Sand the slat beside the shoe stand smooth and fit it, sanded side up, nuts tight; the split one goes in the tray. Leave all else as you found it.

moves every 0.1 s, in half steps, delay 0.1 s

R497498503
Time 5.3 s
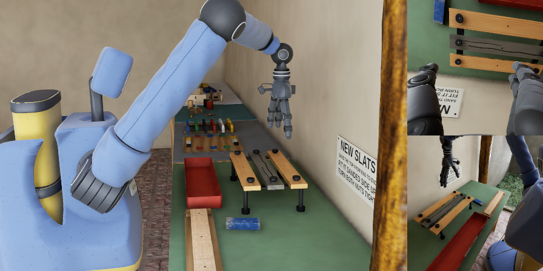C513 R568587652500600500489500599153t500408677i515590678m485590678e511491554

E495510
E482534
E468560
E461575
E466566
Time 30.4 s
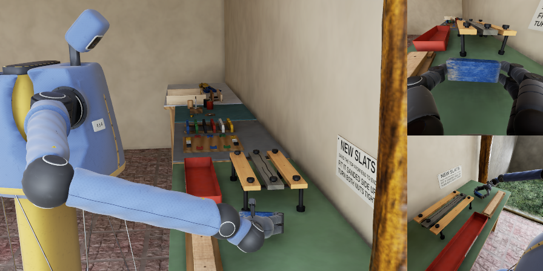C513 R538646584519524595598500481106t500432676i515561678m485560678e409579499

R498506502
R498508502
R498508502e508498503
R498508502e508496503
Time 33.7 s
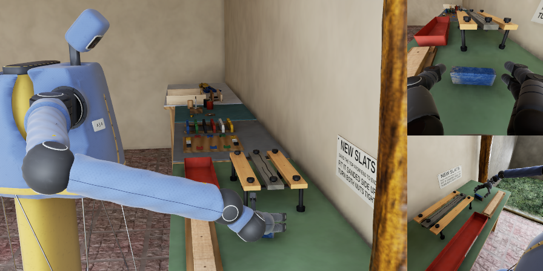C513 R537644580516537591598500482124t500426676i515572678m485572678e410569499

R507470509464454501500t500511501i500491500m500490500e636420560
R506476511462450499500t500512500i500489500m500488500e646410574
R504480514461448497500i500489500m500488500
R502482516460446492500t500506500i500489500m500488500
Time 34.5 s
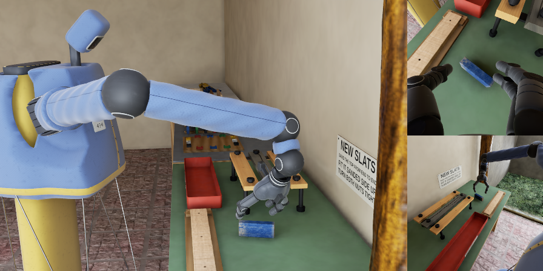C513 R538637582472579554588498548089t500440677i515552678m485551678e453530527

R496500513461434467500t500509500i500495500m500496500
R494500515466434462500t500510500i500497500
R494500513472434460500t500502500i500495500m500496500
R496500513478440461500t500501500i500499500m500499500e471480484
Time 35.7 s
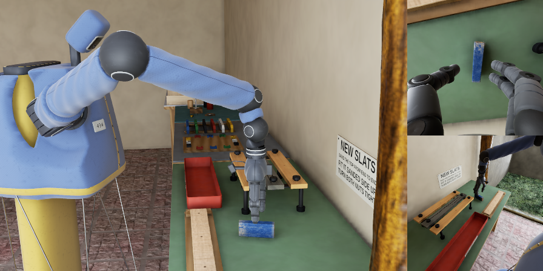C513 R537639584501600500518500598066t500455677i515544678m485543678e450511532

hold
R498510500
R497524496500500502500e508536489
R497536494500502502500e509554480
R499538492e508550483
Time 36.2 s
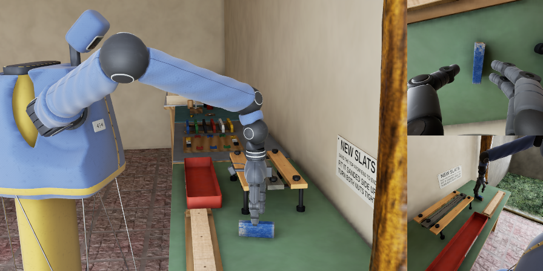C513 R537641583500600500518500598066t500455677i515544678m485543678e450514531

R497528490
R497514490
R495500491
R494496489
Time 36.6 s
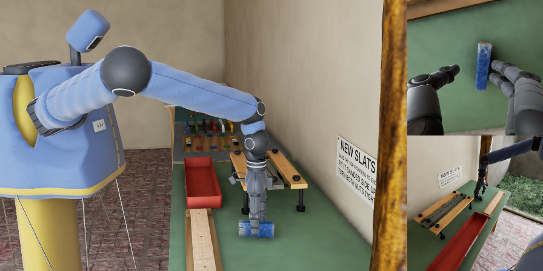C513 R537647581500600500519500598066t500455677i515544678m485543678e451520528

R496492486
R496492484
R496492486
R496492486
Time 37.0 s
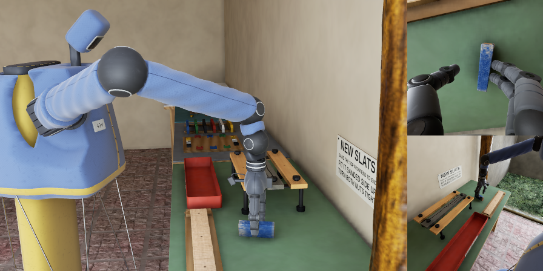C513 R536647578500600500519500598066t500455677i515544678m485544678e449520527

R496492486
R496492488
R497494494
hold
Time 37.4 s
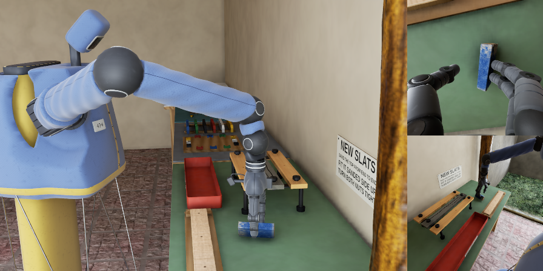C513 R536646575500600500519500598066t500455677i515544678m485544678e447520525

R500496502
hold
R498496502
hold
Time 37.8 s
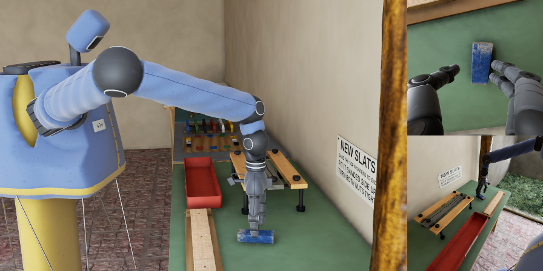C513 R536646574500600500519500598066t500455677i515544678m485544678e447520525

R499498504t500501500i500499500
R500502516t500505500i500497500m500497500
R500508528t500501500i500499500m500499500
R499518524t500506499i500495499m500495499
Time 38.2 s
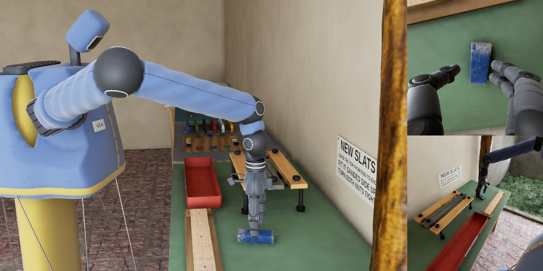C513 R536646576500600500519500598063t500457677i515543678m485543678e447520526

R498526512t500499500i500499500m500499500e510514503
R496530503i500501500
R498524500i500502500
R498514502t500498500i500501500m500501500
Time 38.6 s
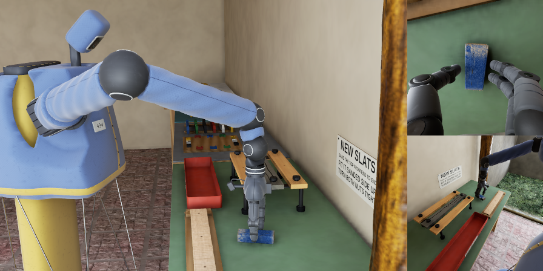C513 R536652578500600500519500598061t500458677i515541678m485541678e450522527

R498502502500500498500t500504500i500496500m500496500
Rt500505500i500495500m500495500
R498496502
Rt500505500i500495500m500495500
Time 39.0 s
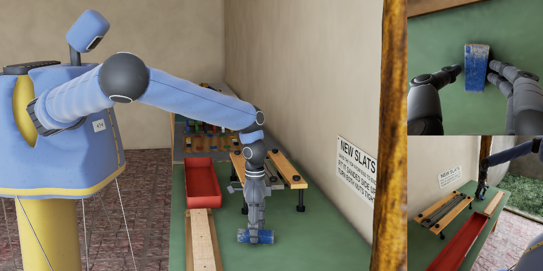C513 R536653578500600500519500598056t500461677i515539678m485538678e450524526

Rt500505500i500495500m500495500
Rt500505500i500495500m500495500
Rt500505500i500495500m500495500
Rt500505500i500495500m500495500
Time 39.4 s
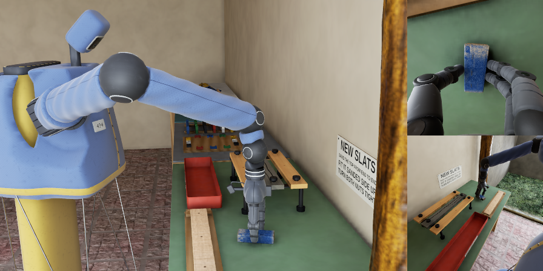C513 R536654578500600500519500598045t500466677i515533678m485533678e450524526

Rt500507498i500495499m500495499
Rt500523492i500484495m500483495
Rt500537483i500472490m500472490
Rt500541480i500468488m500468488
Ri500467488m500467488
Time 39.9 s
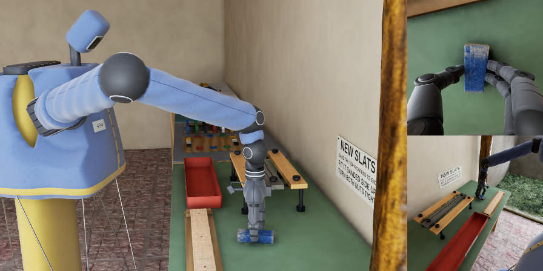C513 R536654578500600500519500598041t500469676i515532678m485532678e450524526

R498494502
R498484502t500539482
R498472502
R497462505
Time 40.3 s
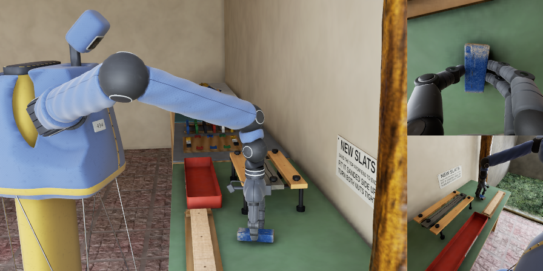C513 R536652578500600500519500598040t500469676i515532678m485532678e450523526

R493458507500496502500
R484466514500484502500e494480503
R475478524500470500500e494482503
R470486529500464500500e494486501
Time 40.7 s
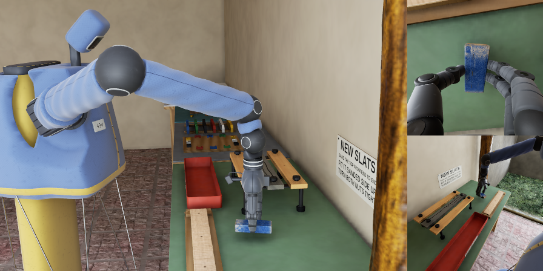C513 R534645580500600500511500599040t500469676i515532678m485532678e448520526

R466490529500462500500e494490501
R466492529500462500500
R466492529500462500500
R466492531500462500500
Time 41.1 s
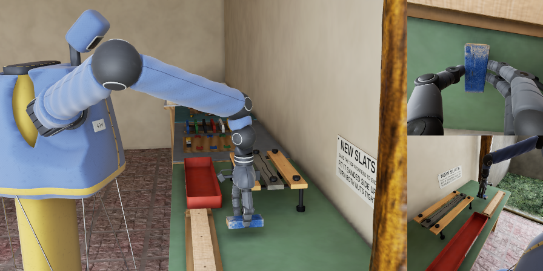C513 R527644586500600500484500599040t500469676i515532678m485532678e446516526

R466492531500462500500
R466494531500462500500
R468496531500462500500e499490504
R468496531500462500500
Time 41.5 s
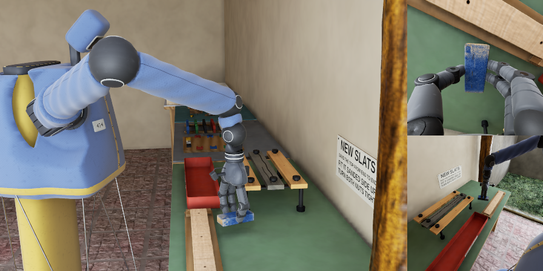C513 R520643592500600500458500591040t500469676i515532678m485532678e445514526

R466494531500462500500
R464496529500464502500
R466498529500464502500e499512492
R468498529500462500500e498524486
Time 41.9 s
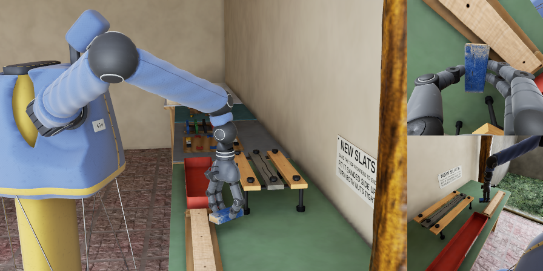C513 R513643597500600500435500576040t500469676i515532678m485532678e444512527

R466498529500462500500e498522488
R466496531500462500500
R466496531500462500500
R466496531500462500500
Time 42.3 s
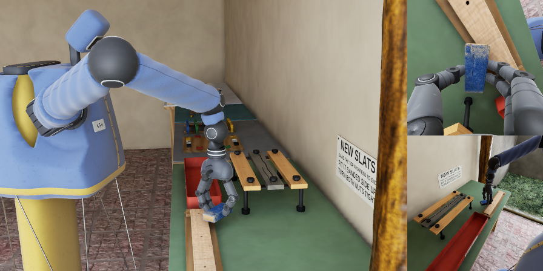C513 R507643603500600500417500555040t500469676i515532678m485532678e444514526

R466496531500464502500
R466496531500464502500e503492506
R468498529500462500500e503492506
R466498529500462500500e503494504
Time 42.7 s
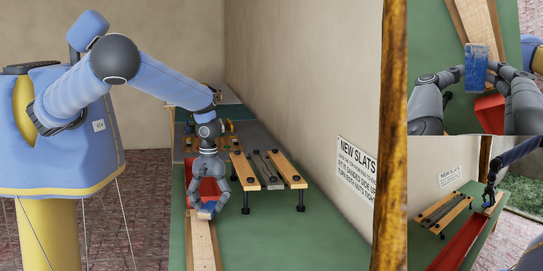C513 R500643609500600500405500531040t500469676i515532678m485532678e445513528

R466498529500462500500e505498505
R468498529500462500500e502498502
R472500528502464500500m500466487e503500504
R479508521502476502500
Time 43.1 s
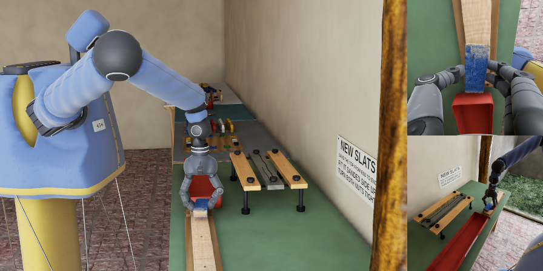C513 R494643615500600500400500504040t500469676i515532678m485532678e447511529

R486516514500488502500
R493512507
R496504503500498500500
hold
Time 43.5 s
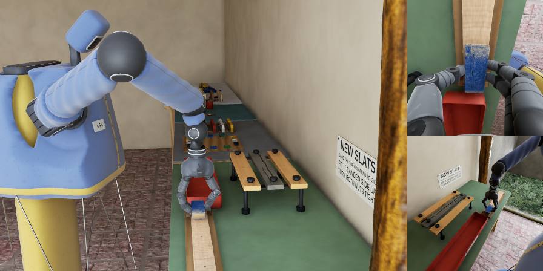C513 R491646617499600500400499495040t500469676i515532678m485532678e449512531

R498496502
R499496506
R501502518
R503508532
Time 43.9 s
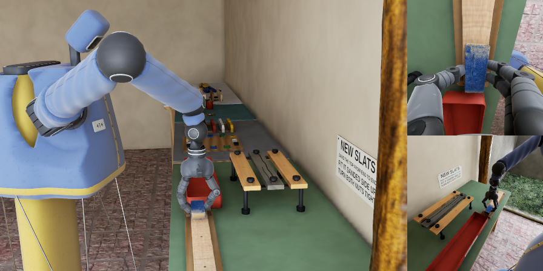C513 R491646617499600500400500495040t500469676i515532678m485532678e449512531

R504512540
R501512536
R499514496
R501512451t500540481m500468488
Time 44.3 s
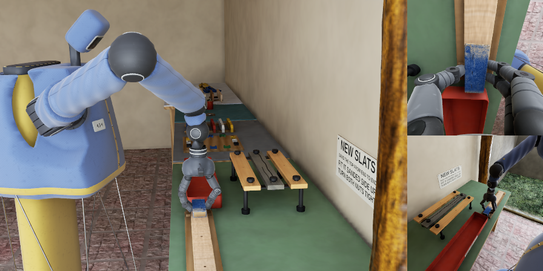C513 R492648624499600500400499494040t500469676i515532677m485532677e455512535

R501512407
R501512383
R502512374
R502512374
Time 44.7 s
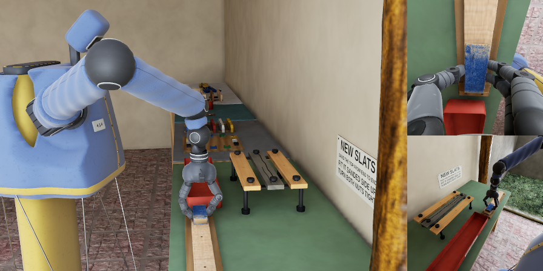C513 R493648606499600501400499495040t500469675i515532677m485532677e443516524

R500512375
R500512375
R500512375
R500512375498500498500
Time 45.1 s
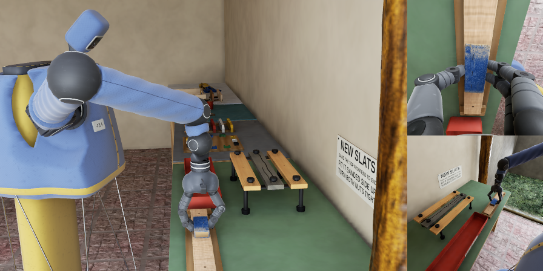C513 R494648581499600501400499495040t500469675i515532677m485532677e425522511

R500512375
R500514375
R500514373
R500514373
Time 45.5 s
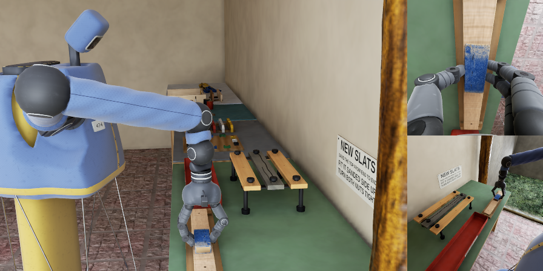C513 R495648556499600501400499495040t500469675i515532677m485531677e409528503

R500514373
R498514375
R499514391497500496500
R498514417
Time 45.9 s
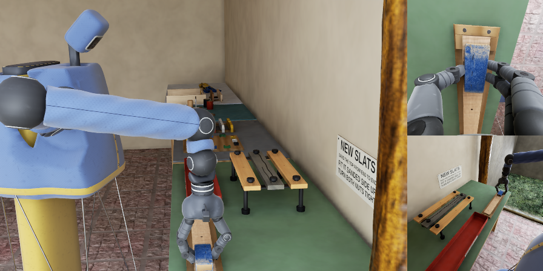C513 R496648532499600501400499495040t500469675i515532677m485531677e398534499

R495514479498500498500
R491514540
R491514590
R488514617
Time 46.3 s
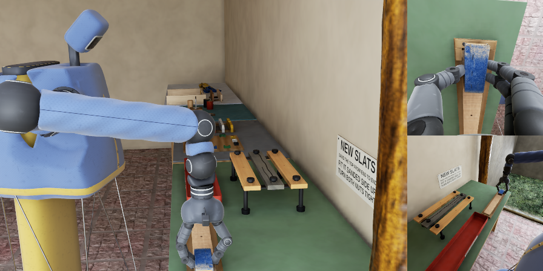C513 R495648530499600500400499495040t500469676i515531677m485531677e396535498

R488514629
R488512629
R488514629
R488514629
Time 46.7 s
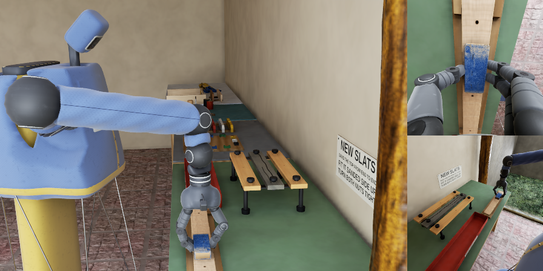C513 R494648554500600499400500495040t500469676i515531677m485531677e405534501

R486514629
R486514627
R488514629
R488514629
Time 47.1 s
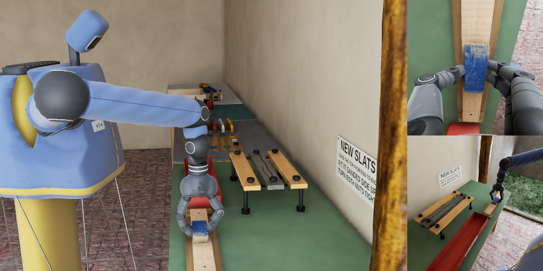C513 R493648579500600499400500495040t500469675i515531677m485532677e419531506

R488514629
R488514629
R488514629
R487514625
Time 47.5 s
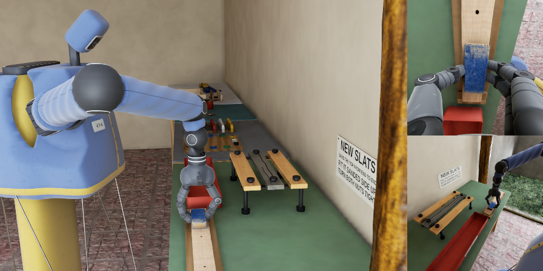C513 R491648604500600499400500495040t500469675i515531677m485532677e437529516

R490514613
R490514584
R493512525502500500500
R499512462
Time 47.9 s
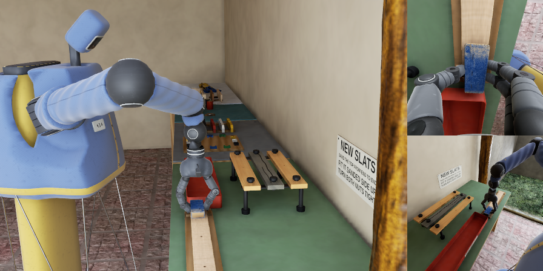C513 R490648623500600499400500494040t500469675i515531677m485532677e454528528

R503512411
R506514384
R507514376
R506514374
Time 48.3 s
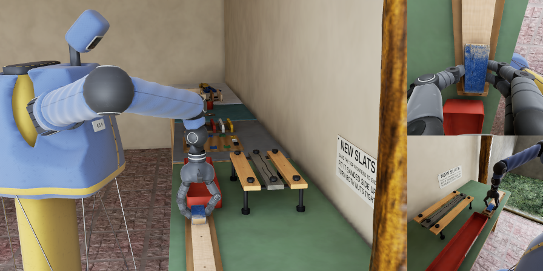C513 R492648606500600501400500494040t500469675i515531677m485532677e442531518

R506514374
R506512374
R506514372
R506514374
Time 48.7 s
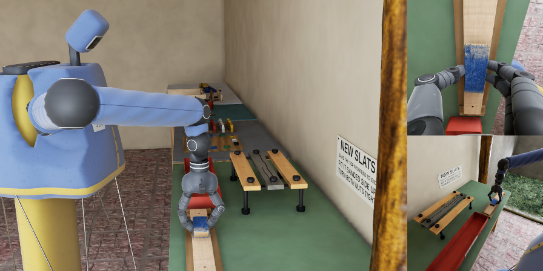C513 R494648581500600501400500494040t500469675i515531677m485532677e423536507

R504514374
R504514374
R504514374
R504514374
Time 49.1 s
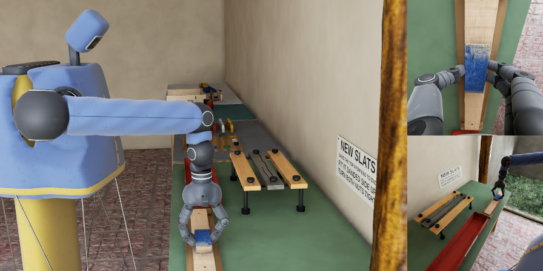C513 R495648556499600501400500494040t500469675i515531677m485532677e408541500

R504514374
R505514376
R503514391
R502514413
